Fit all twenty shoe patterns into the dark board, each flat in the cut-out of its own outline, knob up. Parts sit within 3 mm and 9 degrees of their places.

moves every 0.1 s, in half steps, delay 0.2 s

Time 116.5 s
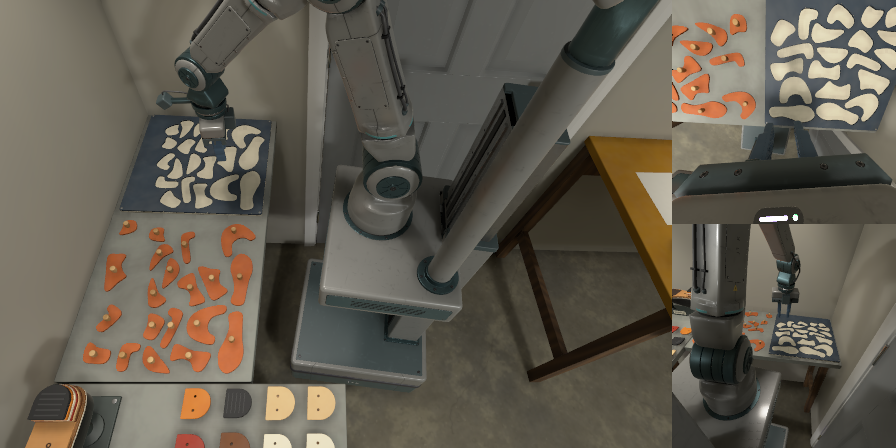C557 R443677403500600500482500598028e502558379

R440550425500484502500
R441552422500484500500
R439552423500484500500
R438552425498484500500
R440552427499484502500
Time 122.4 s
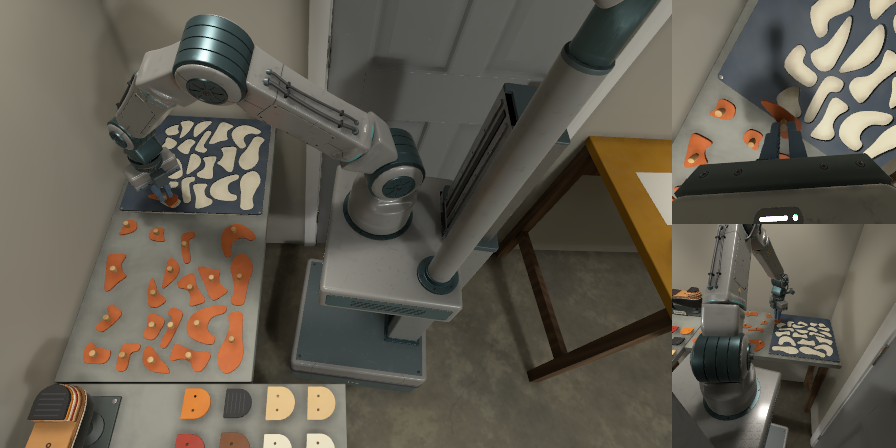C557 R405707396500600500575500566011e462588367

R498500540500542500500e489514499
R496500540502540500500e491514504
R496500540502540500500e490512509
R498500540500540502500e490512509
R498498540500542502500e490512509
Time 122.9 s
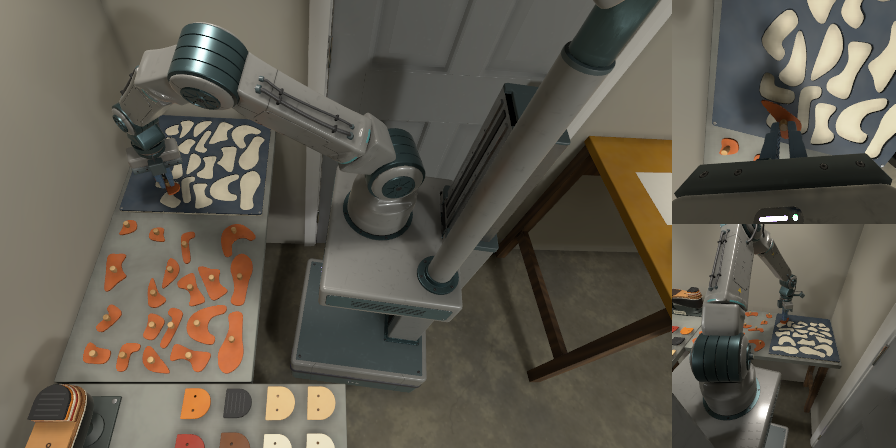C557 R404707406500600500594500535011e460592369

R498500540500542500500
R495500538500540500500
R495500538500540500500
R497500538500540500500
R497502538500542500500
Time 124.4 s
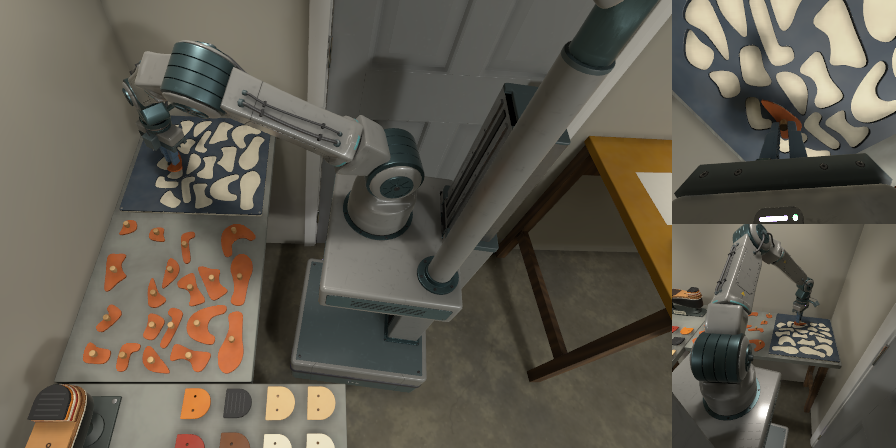C557 R403709427500600501587500451011e453602374

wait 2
R499504496
R497508495
R496512493498498500500
R497516495
R498520499
R498522499
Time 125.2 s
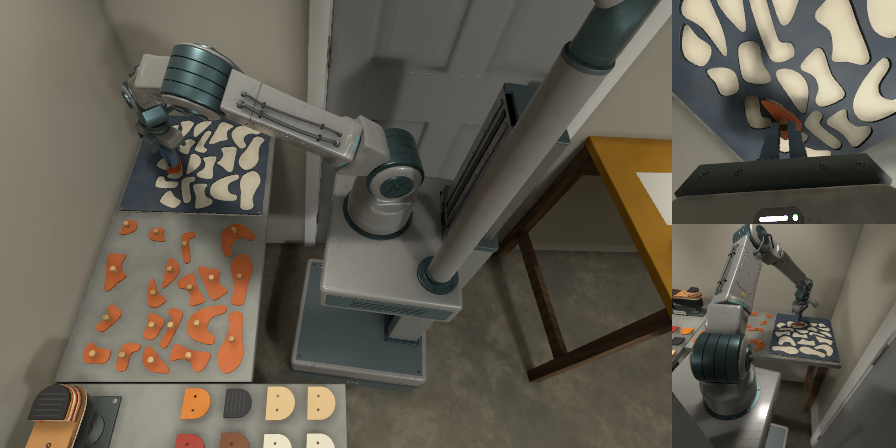C557 R402711425500600500588500452011e453602374

R500518498
R500512500500500500517
R500506502
hold
hold
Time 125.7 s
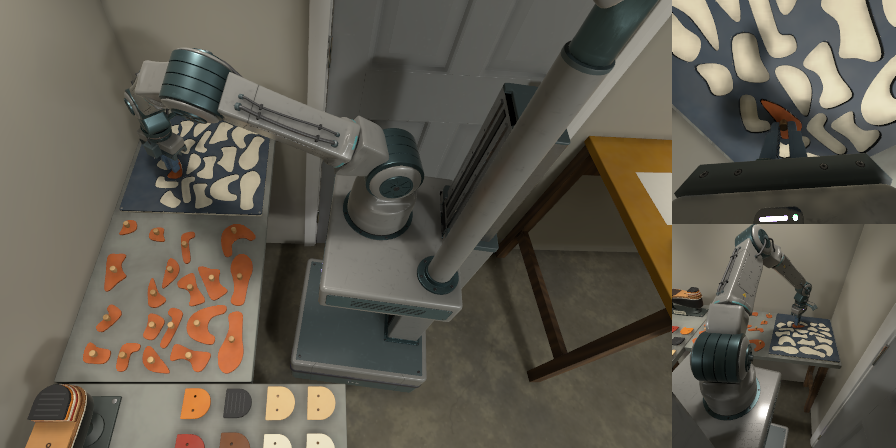C557 R402716425500600500588500452026e451605375

hold
hold
R500486500
R501470498
R501460489
R500462477
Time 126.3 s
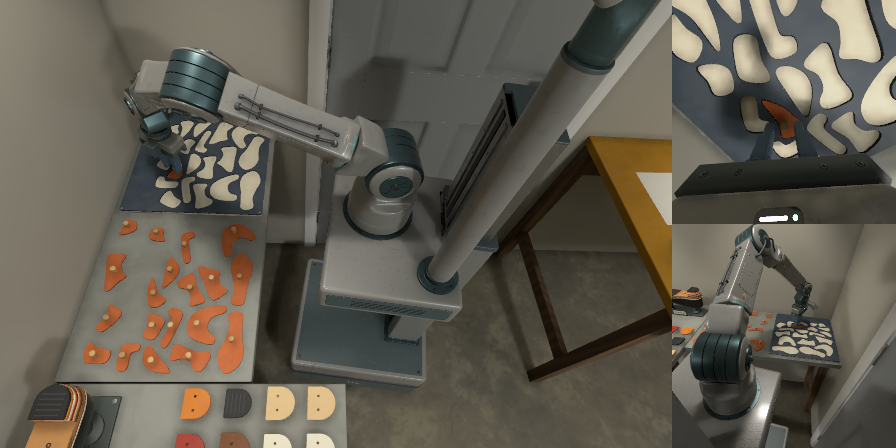C557 R402714425500600500588500452028e451605375

R501474454
R501486430502502500500e515482445
R501494405e517486430
R501498390e521486427
R501500384e525486428
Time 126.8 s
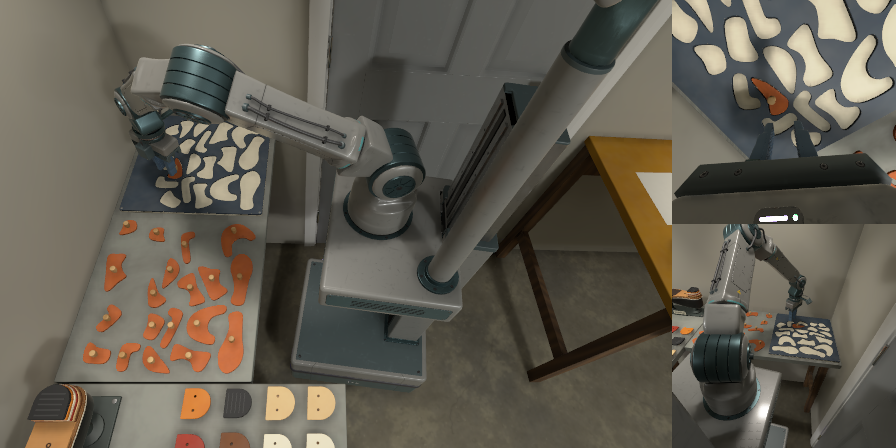C557 R402707414500600500587500451028e455599368

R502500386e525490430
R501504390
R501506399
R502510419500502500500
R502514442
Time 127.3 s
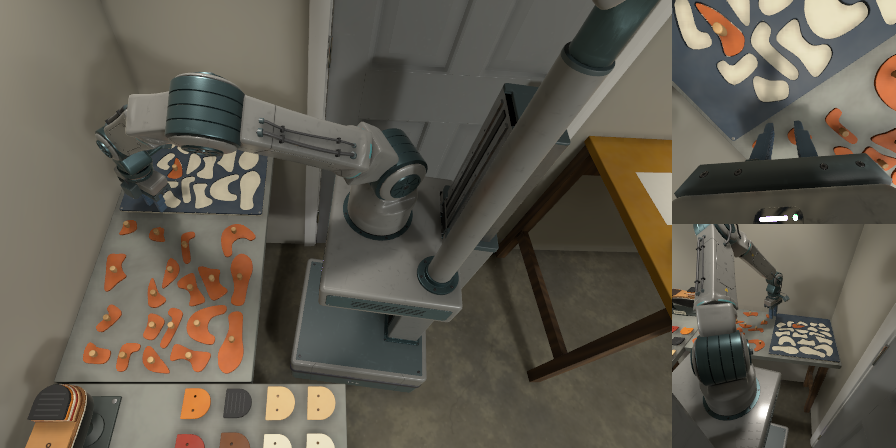C557 R402708385500600501587500451028e461596349

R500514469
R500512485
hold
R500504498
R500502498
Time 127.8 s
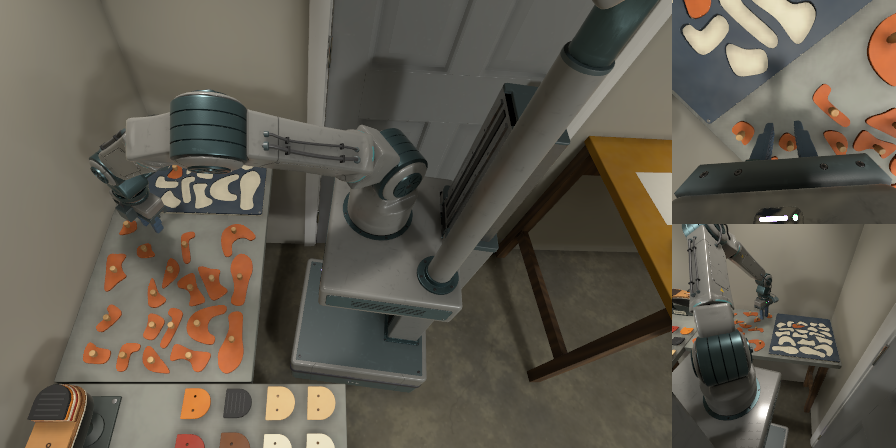C557 R402711374500600501587500451028e463597342

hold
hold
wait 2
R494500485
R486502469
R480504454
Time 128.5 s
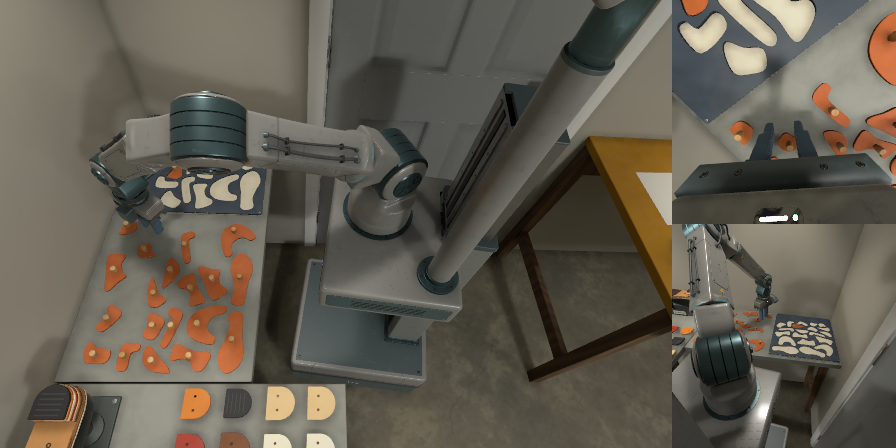C557 R402711374500600501587500451028e463598342

R479506450
R483508457
R488514468
R492520485
R497522495
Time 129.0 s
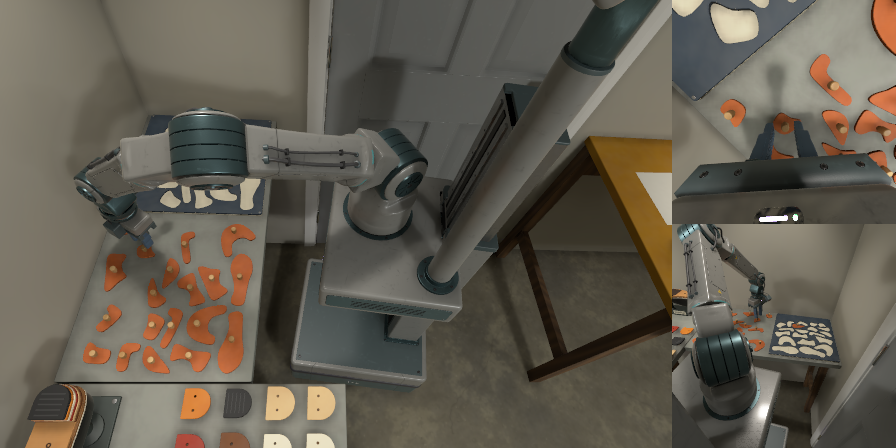C557 R398712363500600501587500451028e463601337

R500518500
R500510500
R500504502
hold
hold
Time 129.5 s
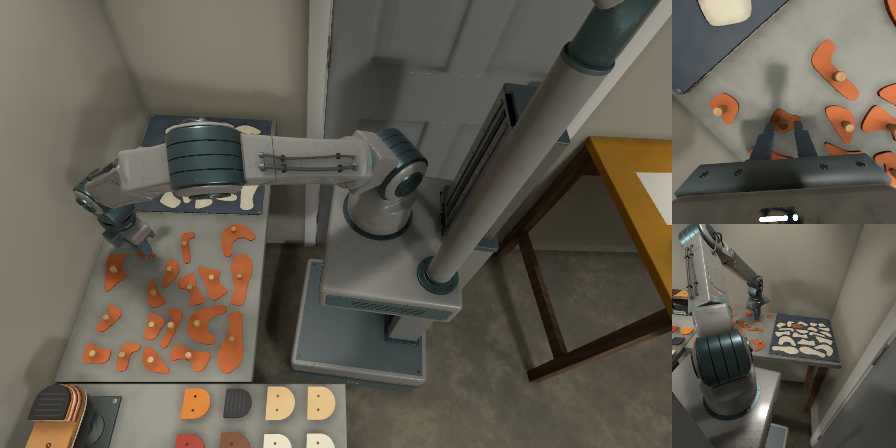C557 R397717361500600501587500451028e462605336

R500500500500500500472
hold
hold
hold
hold
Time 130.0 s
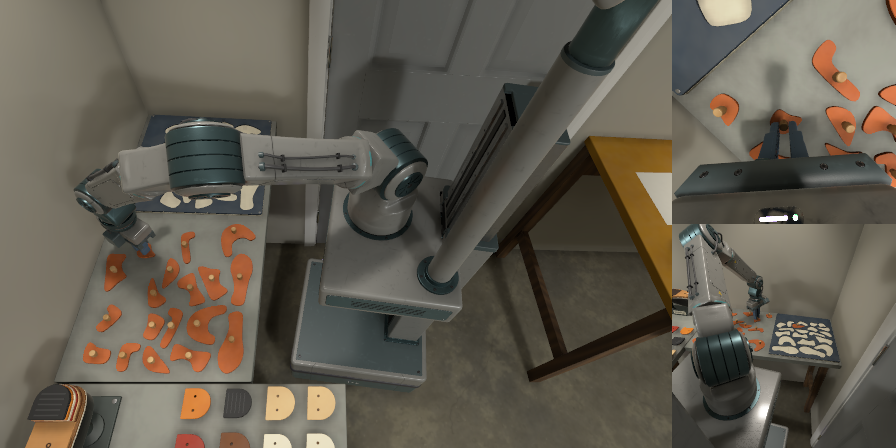C557 R397717361500600501587500451011e462605336

hold
R500484500
R500466500500498500500
R501454504500492500500
R501458512500482500500e514474505
R498470523500472500500
R499486535500464500500
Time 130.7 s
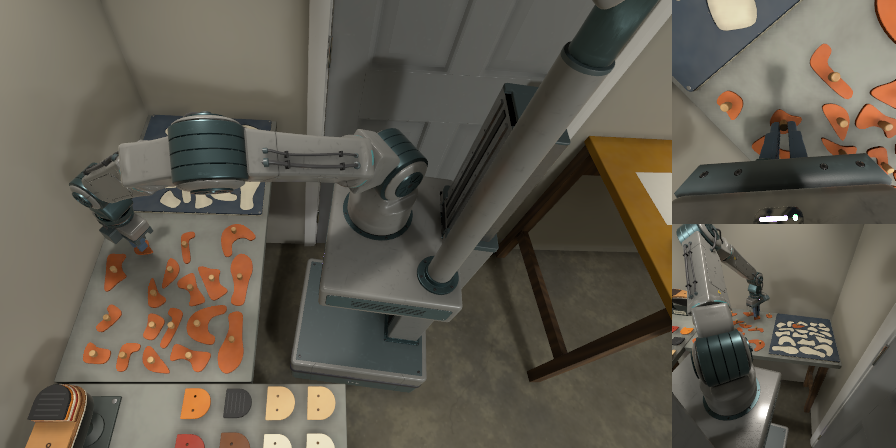C557 R397711361500600501588500453011e463601336

R497496546500460500500
R497498554500460500500
R498498556500460500500
R498500558500460500500
R498500556500460500500
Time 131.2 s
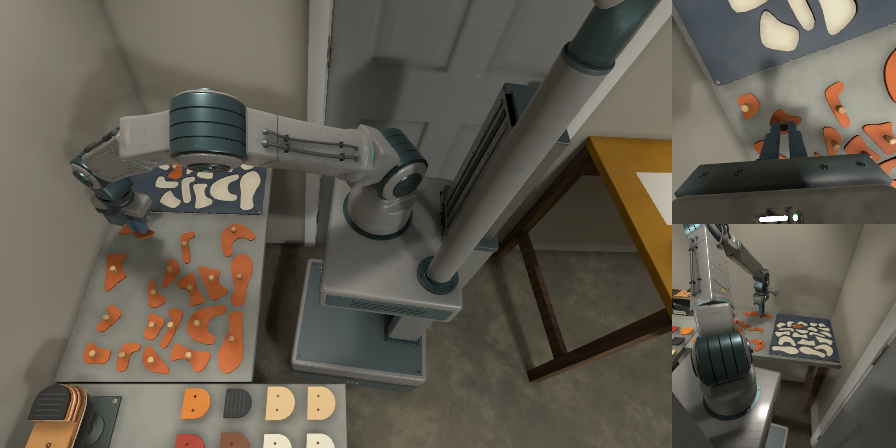C557 R396707371500600501598500482011e462597344

R496500557500460500500
R496500557500460500500
R498500558500460500500
R498500558500460500500
R498500556500460500500
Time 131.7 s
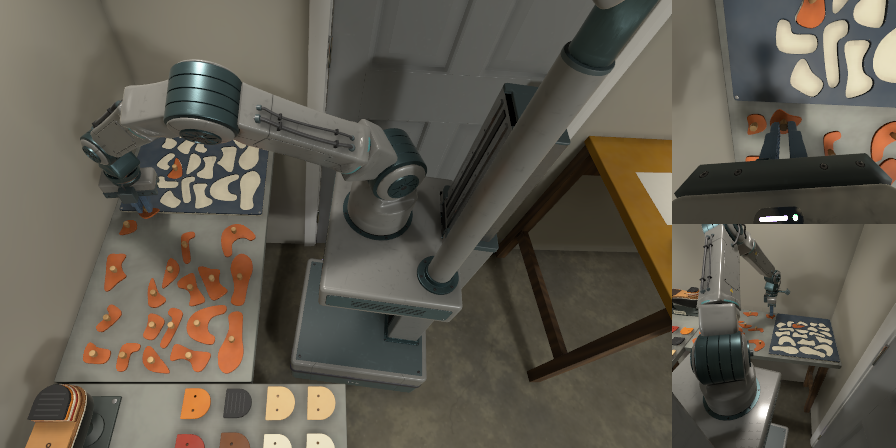C557 R396707386499600501598500518011e459595356

R496500557500460500500
R498498556500462500500
R498498558500462500500
R498500556500460500500
R496500557500460500500e494508541
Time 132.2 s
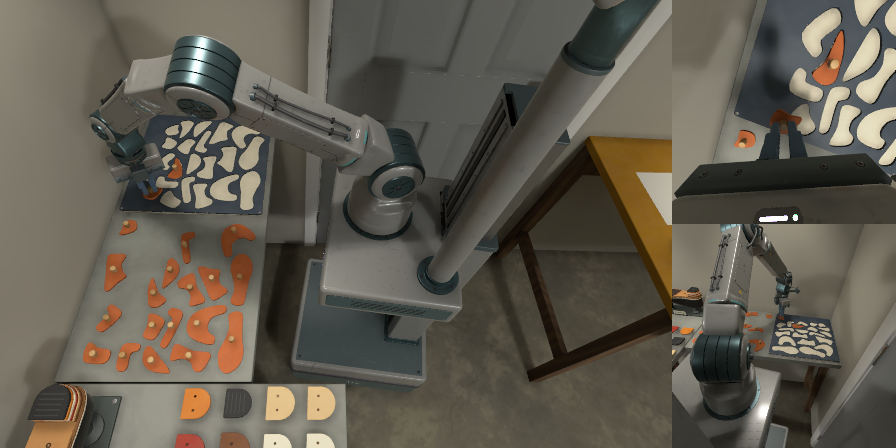C557 R395707401499600501586500551011e457595368

R498500556500460500500
R498500558500460500500
R496500559500460500500
R496500557500460500500
R497500554500460500500
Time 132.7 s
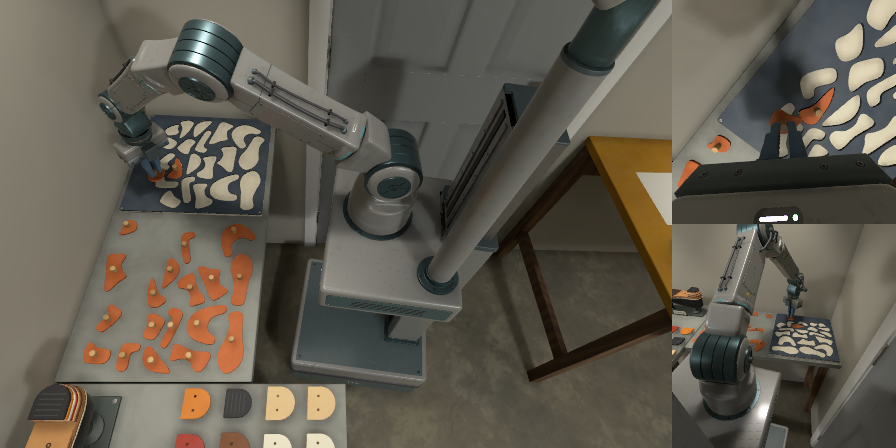C557 R394707415499600500562500578011e456596380

R498500556500460500500
R498500556500460500500
R496500559500460502500
R498500556500460502500
R498500556500462500500
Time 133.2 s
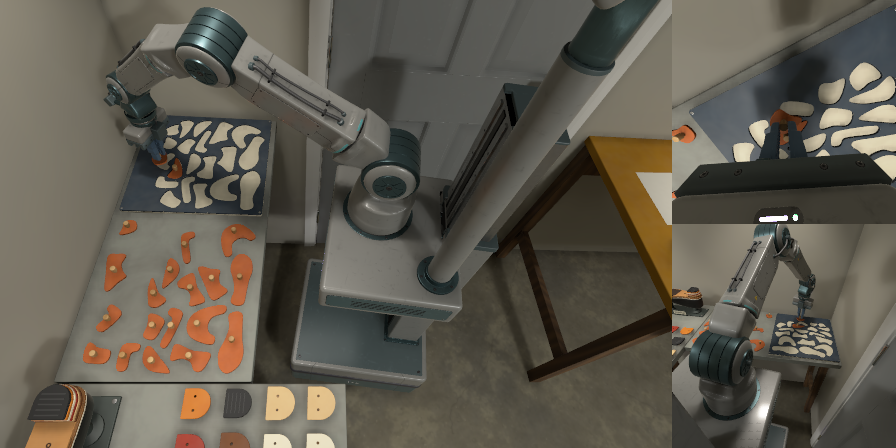C557 R394707432499600500526500596011e456600395

R496500557500460500500
R497502554500460500500
R498502550500462500500
R497504538500464502500
R499506527500468502500
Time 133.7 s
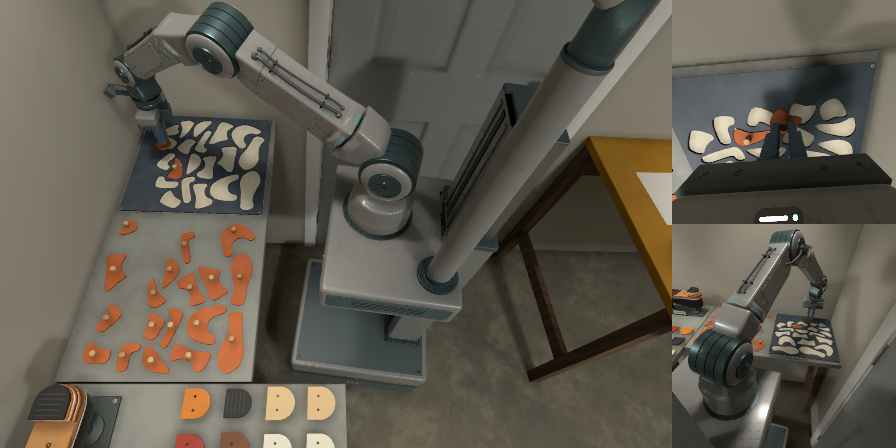C557 R393707445499600500494500600011e457604404

R500508516500476500500
R500506508500486500500
R499506502500494500500
hold
R500502500500498500500
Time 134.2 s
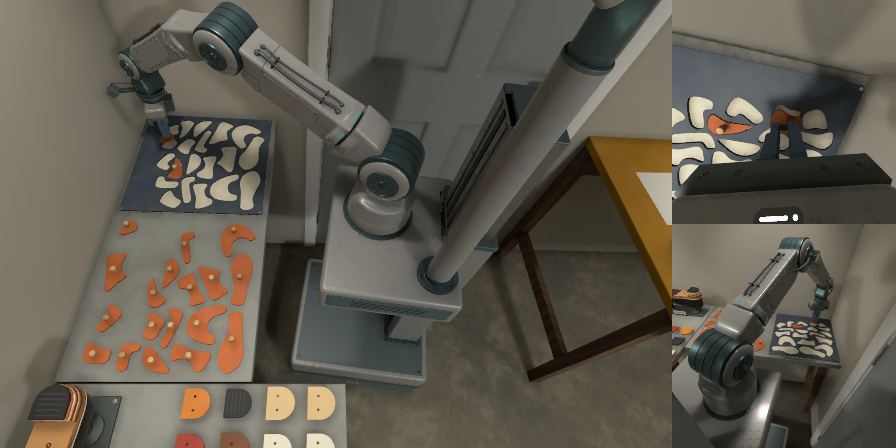C557 R393709452499600500470500595011e458607411

hold
hold
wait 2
R502510500
R502520500
R502526500
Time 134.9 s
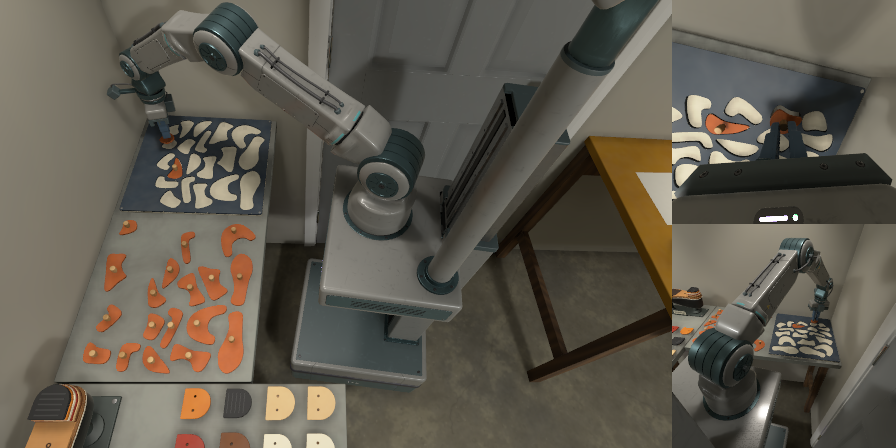C557 R393709452499600500469500595011e458607411

R500522500
R500516500
R500512500500502500517
hold
hold
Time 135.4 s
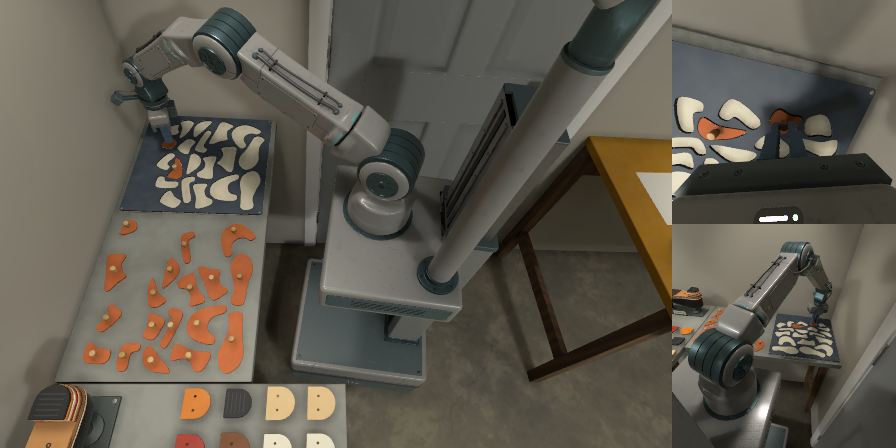C557 R393715452499600500469500595011e456610411

R500500500
hold
hold
R500484500
R501470498
R499460490500498502500
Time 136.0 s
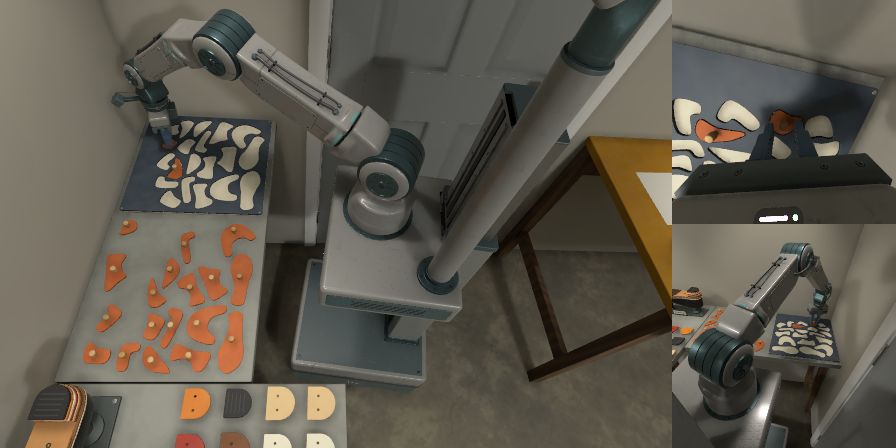C557 R393716452499600500470500595028e456611412

R498464478
R493474456499498504500
R491486434497496505500e503468462
R487496410498496507500
R485498394498496507500
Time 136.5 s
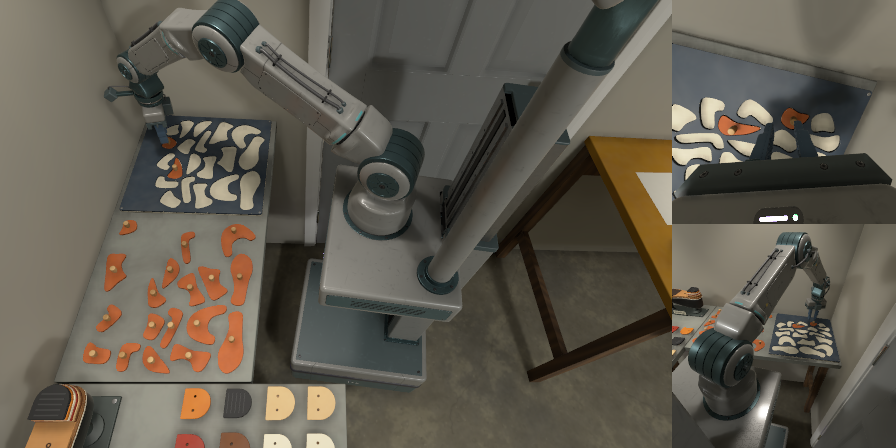C557 R392708445496600499468500595028e458604408

R486500388498496507500
R486498388497496505500
R486500388497496505500
R486500388498498507500
R484500390498498507500
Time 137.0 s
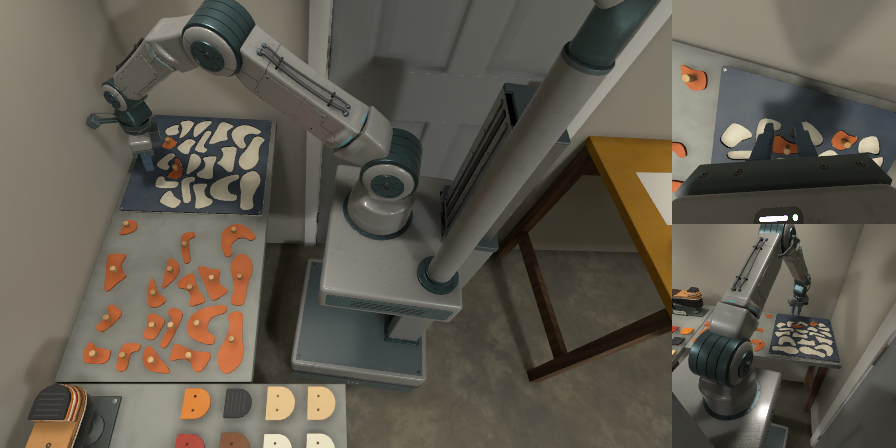C557 R388707418491600497465500593028e458596395

R484500390498496507500
R485504394495496505500
R488504404495496505500
R491508424498496507500
R494510444
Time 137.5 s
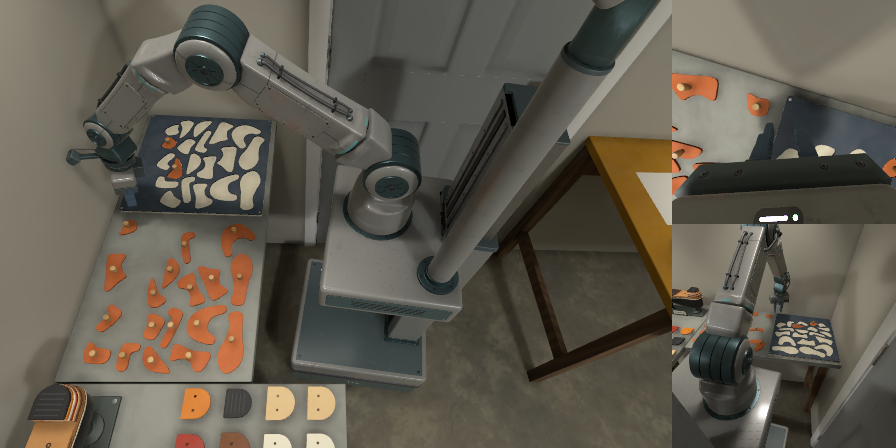C557 R384708388485599494462500592028e458593380

R496512468499498504500
R497510486
R499506496
R500502498498500500500
hold
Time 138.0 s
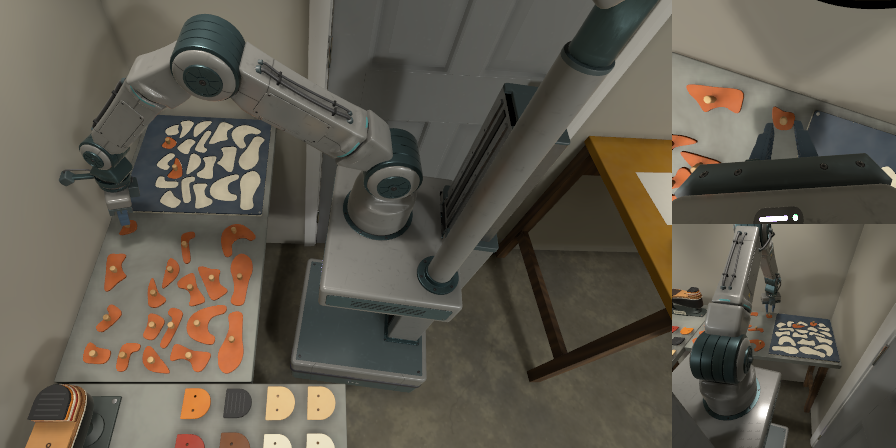C557 R383710379482598493460499592028e458593376

hold
R500500500
hold
hold
hold
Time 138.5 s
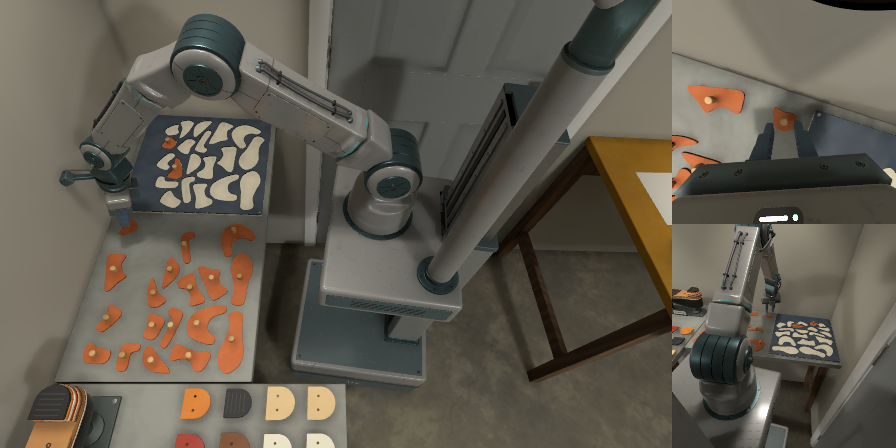C557 R383710379482598492460500592028e458594377

R502510500
R502522500
R502528501
R500526502
R500518500
R500512498
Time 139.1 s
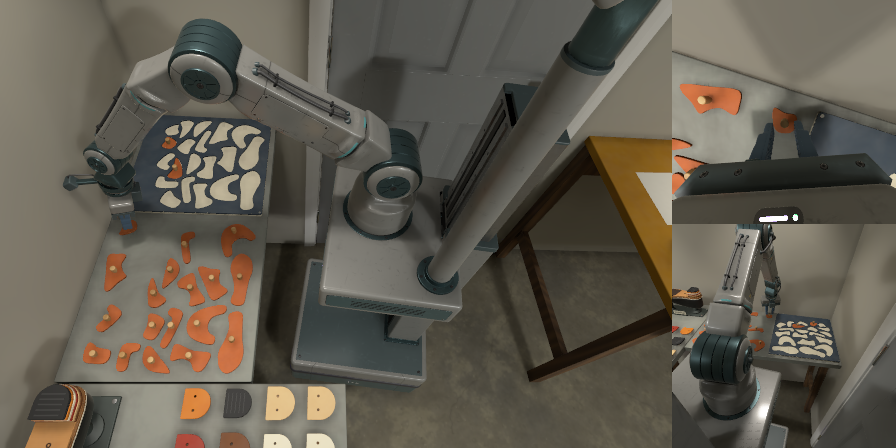C557 R383715379482598492460500592028e457596377

R500506500
R500502500
hold
R500500500500500500472
hold
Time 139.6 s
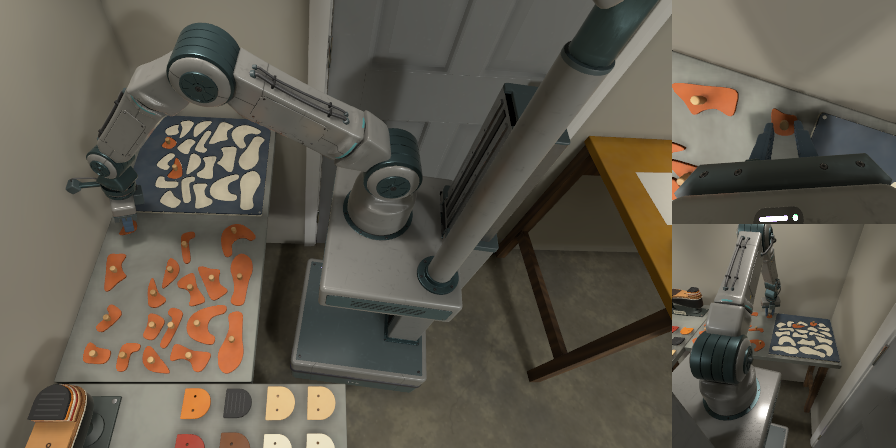C557 R383717379482598492460500592028e455597378

hold
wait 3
R500482500
R500464500
R504452501500508500500e520470481
R511456501500518500500e521468476
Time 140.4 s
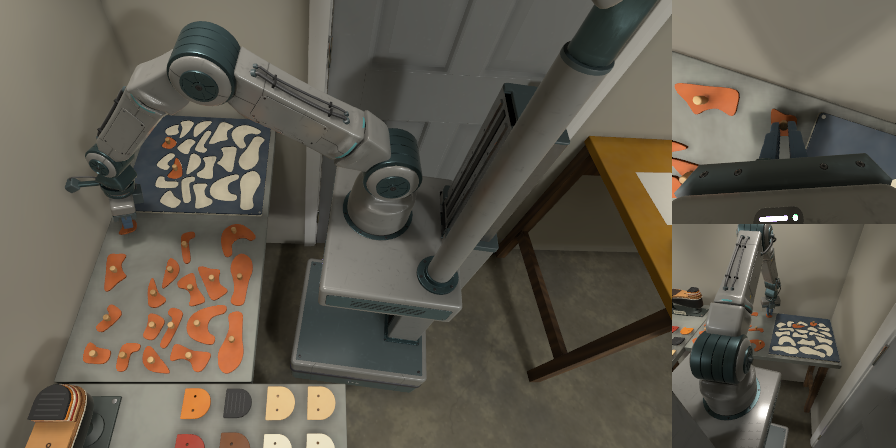C557 R383715379482598492460500592011e456597378

R521470503500528500500
R531484509500534500500
R540496510500538500500
R542502510502538500500
R537508507502534500500
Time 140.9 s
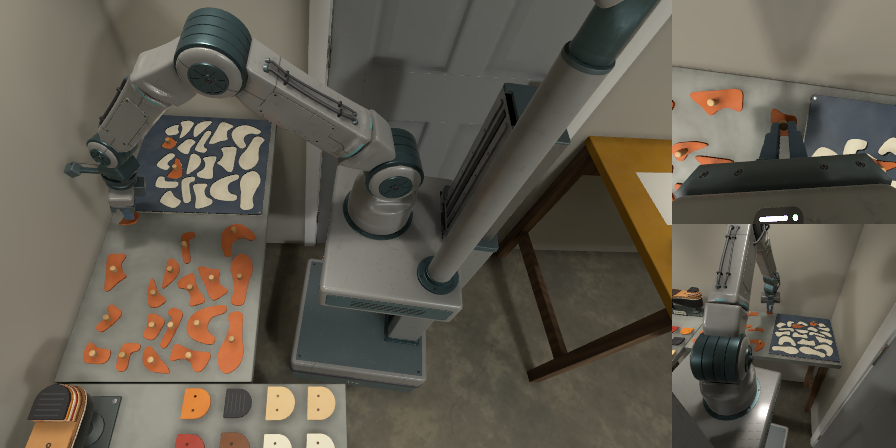C557 R389707381480598497484500599011e462588372

R527512508500530500500
R516512504500522500500
R507512502500514498500
R504510499500508498500
R500506502
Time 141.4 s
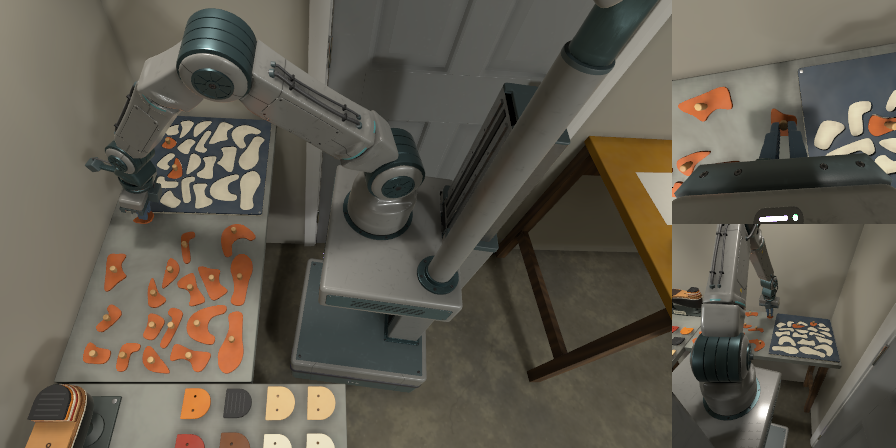C557 R395709382480598501507500600011e464586367

R500502502
hold
R500502500
hold
hold
hold
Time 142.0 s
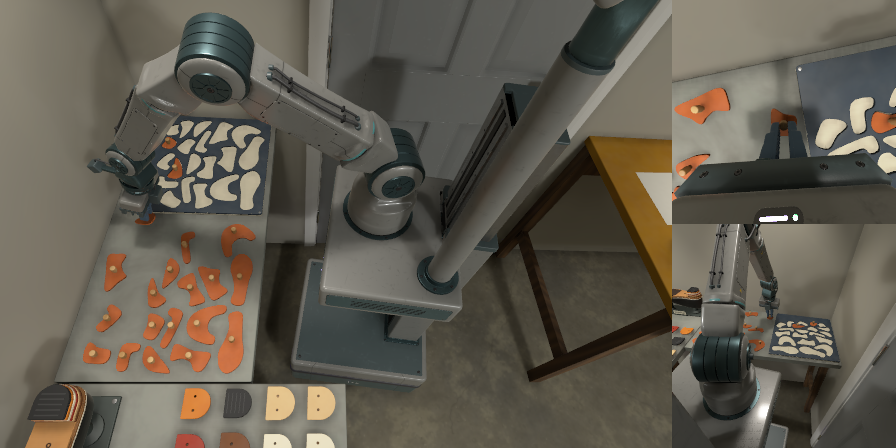C557 R396710382481598502509500600011e463587367

R502510500
R502522500
R502528500
R502526500
R501520498500498502500
R500514498500498502517
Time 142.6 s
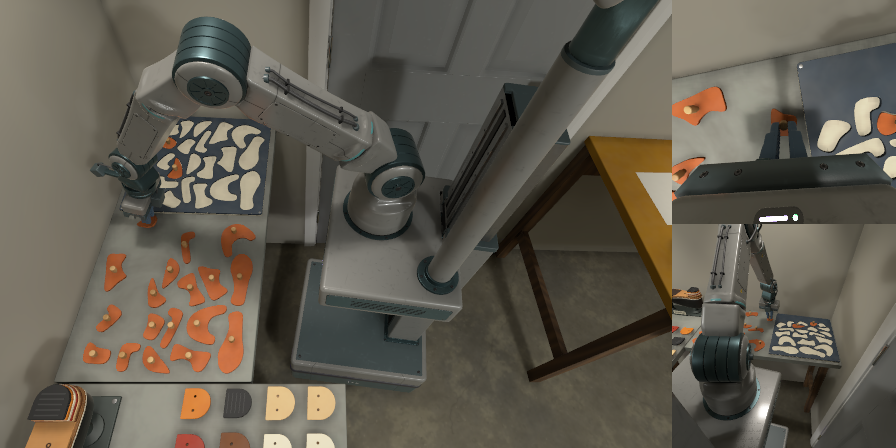C557 R396714382481598502509500600011e461589367

R500506500500500500500
hold
hold
hold
hold
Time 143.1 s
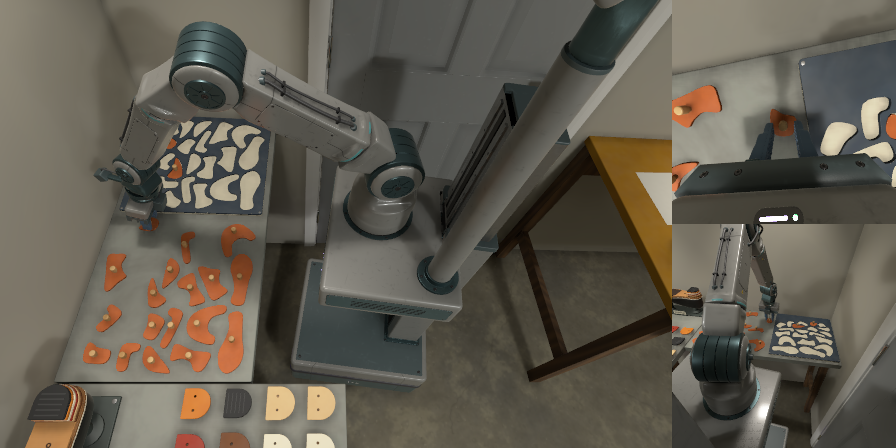C557 R396717382480598502509500600028e460591368

R500482500
R500464500500498500500
R500454500500490498500
R500456500499482496500
R498468500500472494500
R500484500500464494500
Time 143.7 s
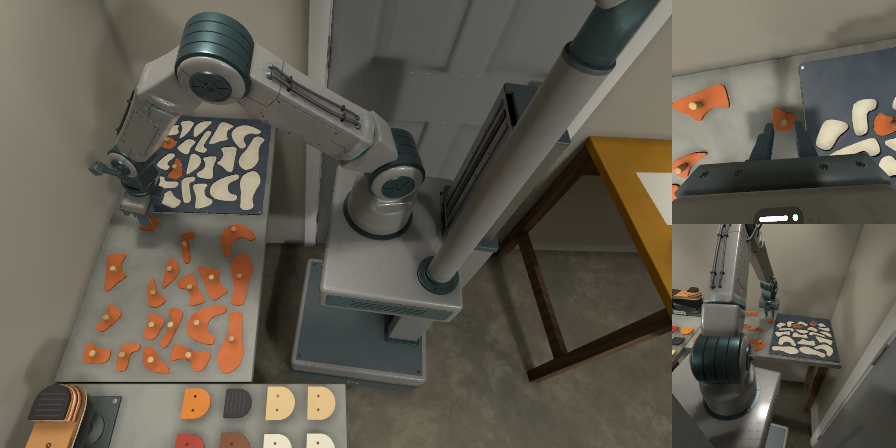C557 R396710382481598501504500600028e463587368

R499496502500460494500
R499498502500460494500
R500500502502460493500
R500500500502460493500
R498502500502460493500
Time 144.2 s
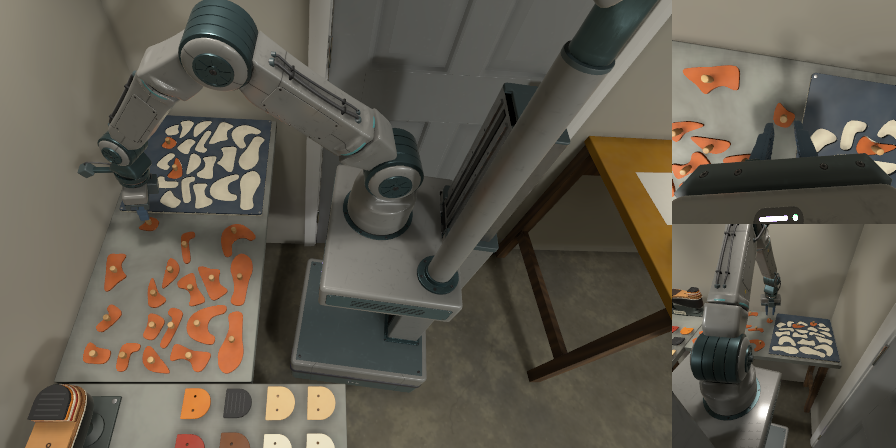C557 R396707382487599496472500596028e464586373

R499500502502460493500
R500500502502460493500
R499500502505460495500e494508501
R499504502505460495500
R500506500505460495500
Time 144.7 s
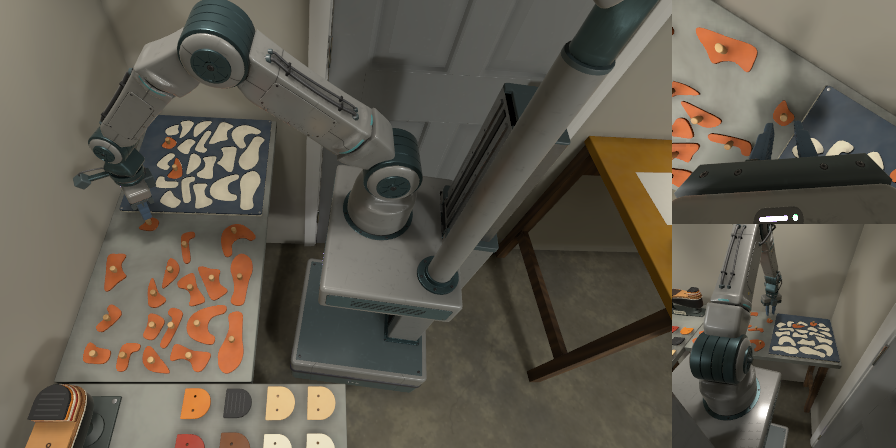C557 R396707382495600496440500580028e462588378

R500510502505464495500
R500514502505468497500
R500514498504478499500
R500512500502486500500
hold
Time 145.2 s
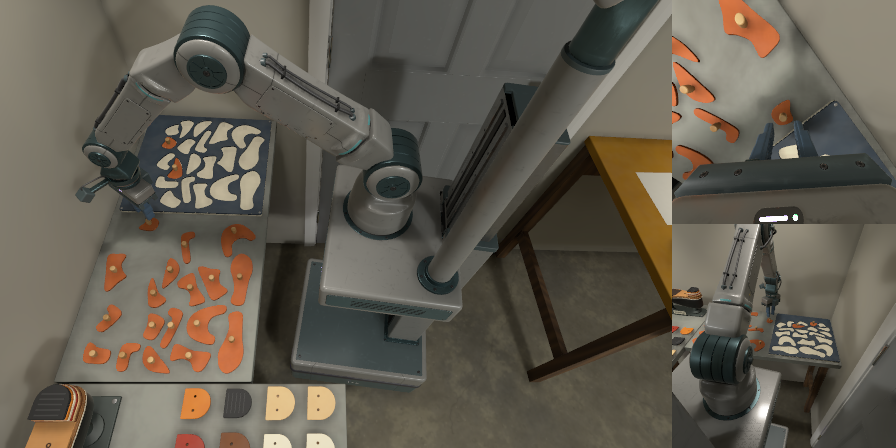C557 R395710383500600499417500556028e460591378

R500504502500496500500
hold
hold
hold
R500510500
R502520500
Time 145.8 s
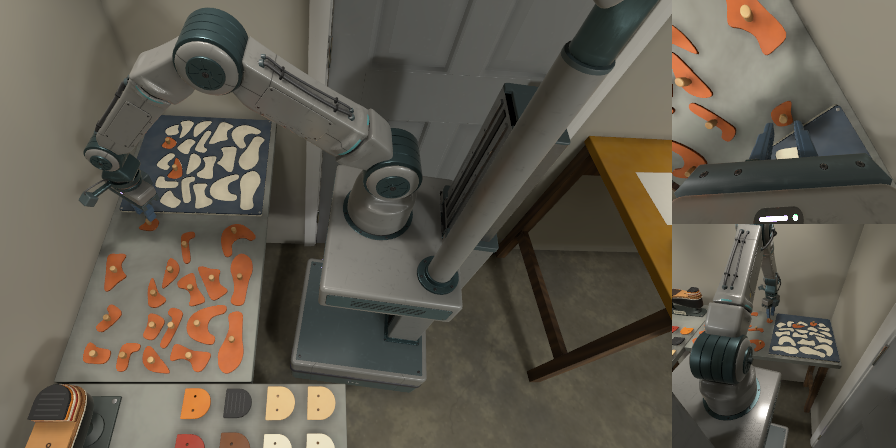C557 R396711383500600500415500552028e459592378

R502526500
R502522500
R500518500
R500512500
R500506500
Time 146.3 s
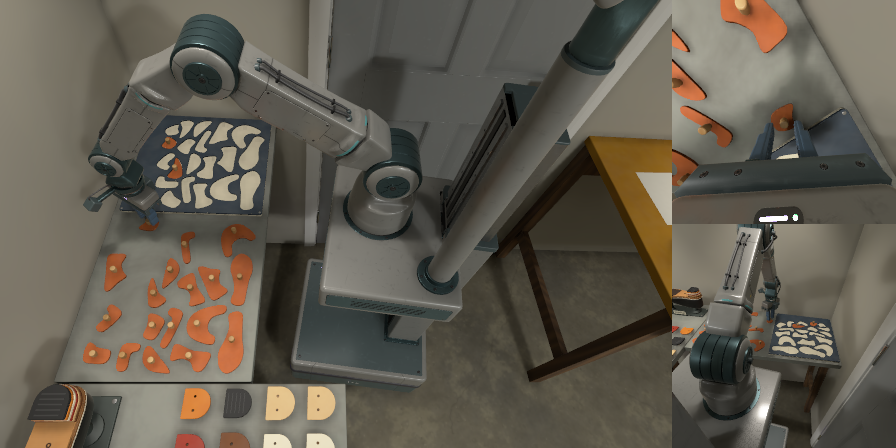C557 R396716383500600500415500552028e457594378

hold
R500500500500500500472
hold
hold
hold
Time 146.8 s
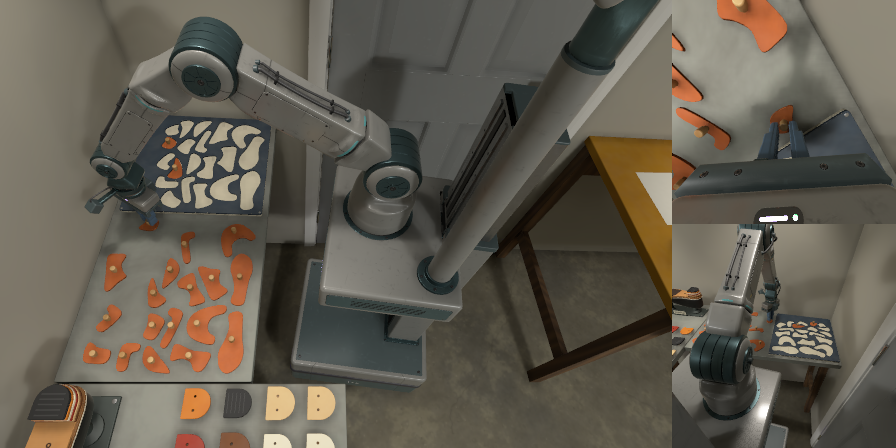C557 R396717383500600500415500552011e457595378

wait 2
R500482500
R500464500500502500500
R499454504500510500500
R501458510500518498500
R499470521500528498500
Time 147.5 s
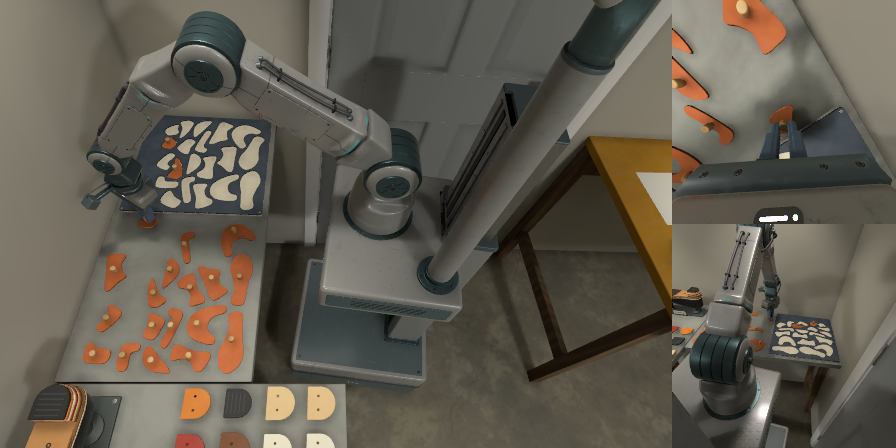C557 R396712383500600500415500553011e458593378

R498484532500536500500
R498494542500540500500
R498498548500542500500
R497500552500542500500
R497500552500540500500
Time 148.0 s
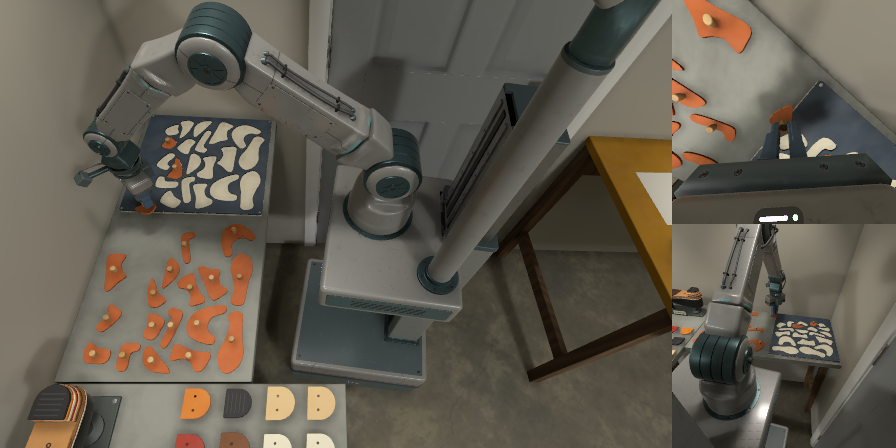C557 R396707390500600500434500575011e460590379

R497500552500540500500
R499500552502540500500
R496500550502540500500
R496500550500540500500
R499500552500540500500e494512510
